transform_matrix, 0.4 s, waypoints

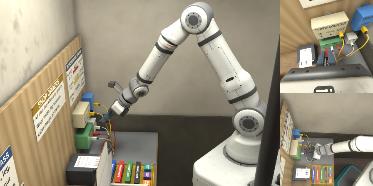R 598 250 201, 55 42 -72, 56 -83 -5, 11. Camera -363 964 856, 65 -64 -41, -70 -71 -1
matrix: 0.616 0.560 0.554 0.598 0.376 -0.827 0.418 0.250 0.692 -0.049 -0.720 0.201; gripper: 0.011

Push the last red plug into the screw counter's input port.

matrix: 0.507 0.659 0.556 0.621 0.446 -0.752 0.485 0.280 0.738 0.002 -0.675 0.198; gripper: 0.000
